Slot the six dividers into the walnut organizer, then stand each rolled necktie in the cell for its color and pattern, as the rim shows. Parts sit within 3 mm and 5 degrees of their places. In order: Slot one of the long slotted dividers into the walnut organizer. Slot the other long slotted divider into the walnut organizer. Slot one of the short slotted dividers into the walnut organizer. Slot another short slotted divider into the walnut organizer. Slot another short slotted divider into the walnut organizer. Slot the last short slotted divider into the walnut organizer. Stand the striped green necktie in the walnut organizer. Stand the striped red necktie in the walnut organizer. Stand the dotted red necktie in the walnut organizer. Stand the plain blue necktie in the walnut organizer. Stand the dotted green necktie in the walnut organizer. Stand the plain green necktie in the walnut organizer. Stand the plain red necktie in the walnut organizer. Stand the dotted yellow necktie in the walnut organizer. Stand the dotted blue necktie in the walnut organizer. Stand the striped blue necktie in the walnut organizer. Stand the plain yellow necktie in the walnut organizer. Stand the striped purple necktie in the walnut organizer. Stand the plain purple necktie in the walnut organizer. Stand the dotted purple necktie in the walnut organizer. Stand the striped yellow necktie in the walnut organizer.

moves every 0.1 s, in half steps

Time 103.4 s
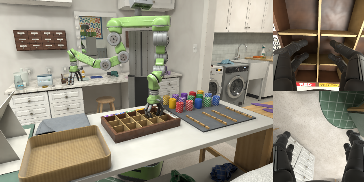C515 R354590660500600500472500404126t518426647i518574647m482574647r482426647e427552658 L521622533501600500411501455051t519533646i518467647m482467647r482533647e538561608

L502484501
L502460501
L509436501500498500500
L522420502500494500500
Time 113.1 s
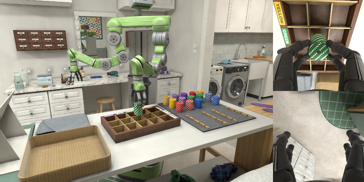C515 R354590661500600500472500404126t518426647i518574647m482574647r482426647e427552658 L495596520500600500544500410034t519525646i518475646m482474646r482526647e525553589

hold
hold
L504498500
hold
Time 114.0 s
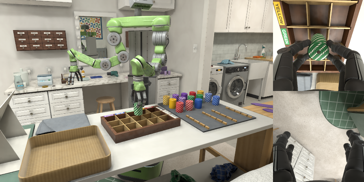C515 R354590660500600500472500404126t518426647i518574647m482574647r482426647e427552658 L495596520500600500544500410034t519525646i518475646m482474646r482526647e525553589

L505572503
L503574502500500500500t500494498i500509498m500510498r500489497
L502558501t500493498i500510497m500512497r500487496
L502536501t500492498i500512497m500513497r500486496
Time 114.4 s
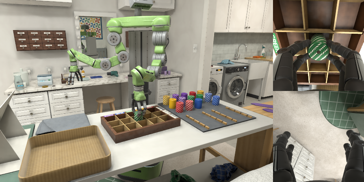C515 R354590660500600500472500404126t518426647i518574647m482574647r482426647e427552658 L496613520500600501544500410034t519525646i518475646m482474646r482526646e526560590

L502516501
Lt500495499i500507498m500509498r500491498
Li500508498m500510498r500490498
Li500507498m500509498r500491498
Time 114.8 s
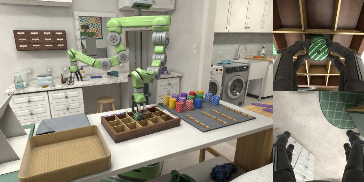C515 R354590661500600500472500404126t518426647i518574647m482574647r482426647e427552658 L495615520500600500544500410034t519525646i518475646m482474646r482526647e526561590

Lt500496499i500505499m500507499r500493499
Lt500499500i500502500m500502500r500497500
Lt500501500i500499500m500499500r500501500
Lt500501500
Lt500502500i500499500m500499500r500502500
Lt500502500i500498500m500498500r500502500
Lt500506500i500494500m500494500r500505500
Lt500506500i500493500m500493500r500506500
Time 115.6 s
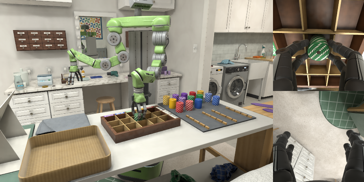C515 R354590660500600500472500404126t518426647i518574647m482574647r482426647e427552658 L496615520500600500544500410042t519529647i518471646m482470647r482530647e526561590

Li500495500m500496500r500504500
hold
L502494501
L502474501
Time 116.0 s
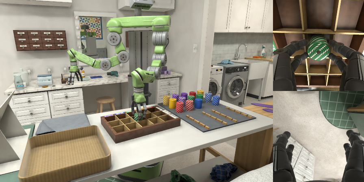C515 R354590660500600500472500404126t518426647i518574647m482574647r482426647e427552658 L496614520500600500544500410051t519533646i518467646m482466647r482534647e526561590

L508452503
L531438508500504500500
L559440516500510500500
L585460523500514500500
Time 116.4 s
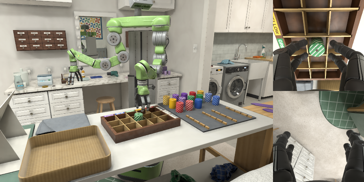C515 R354590660500600500473500404126t518426647i518574647m482574647r482426647e427552658 L503602522500600499540500408051t519533646i518467646m482466647r482534647e529557592

L602484527500516500500
L608496528503516499500
L608500528503518499500
L606500527501518498500
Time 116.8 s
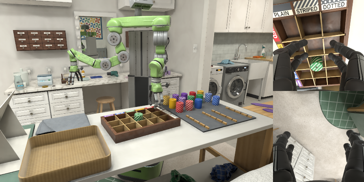C515 R354590660500600500472500404126t518426647i518574647m482574647r482426647e427552658 L525601528499600500528500404051t519533646i518467646m482466647r482534647e537558600

L606502527501518498500
L608500528501516498500
L608500528501516498500
L606500527499518497500
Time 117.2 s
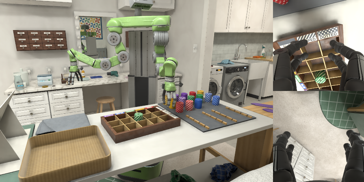C515 R354590660500600500472500404126t518426647i518574647m482574647r482426647e427552658 L545601533499600500518500402051t519533646i518467646m482466647r482534647e543557607

L606502527501518498500
L606502527501518498500
L605500529500516500500
Re500502500 L601500528498516499500e519484507
